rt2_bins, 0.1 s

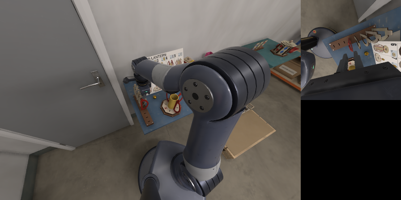R 346 350 209, 3 2 -100, 76 65 3, 21. Base. Camera 7 180 716, 52 19 -83, 35 -94 0

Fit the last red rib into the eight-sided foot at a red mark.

0 127 129 125 127 129 131 207 128 128 128
